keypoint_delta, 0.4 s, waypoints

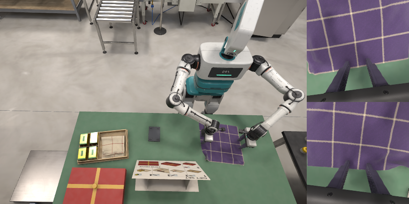R 403 1202 427, 0 100 1, -13 1 -99, 49. L 680 1199 391, 0 100 1, 13 -1 99, 48. Base. Camera 2017, 2 84 53, 100 -2 0

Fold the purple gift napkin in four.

R500505500501500504500500495 L501507500500500499500499499 B500500500
